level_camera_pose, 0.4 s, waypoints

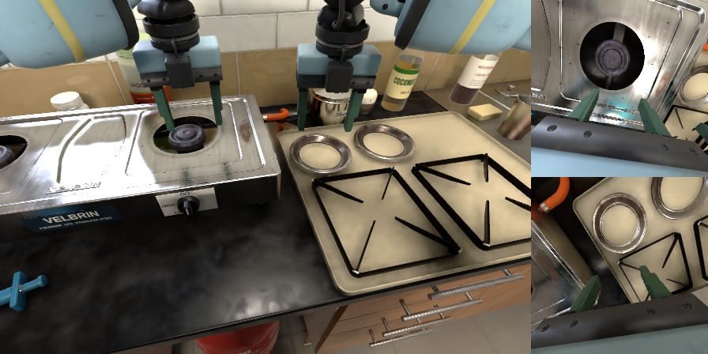R 104 247 380, 1 100 0, 100 -1 -5, 70. L -121 237 375, 0 100 1, 98 0 21, 70. Base. Head -12 45. Camera 1232, 0 71 71, 100 0 0
R526562345501600500600499495070 L470559344500600501598500521070 B500500500 E500500

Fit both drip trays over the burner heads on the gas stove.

B502432498 E501500
